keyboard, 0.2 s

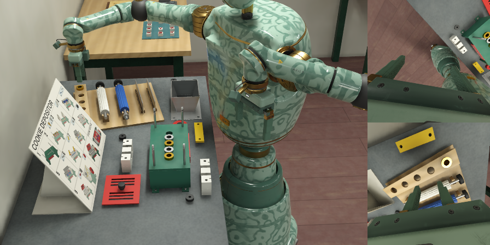R -447 979 1815, 1 100 -1, 5 1 100, 41. L 173 793 1161, 0 100 0, -54 0 84, 110. Base. Camera 1125, -1 56 83, 100 2 0

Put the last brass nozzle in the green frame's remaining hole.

R> a18 f16 w44 e6
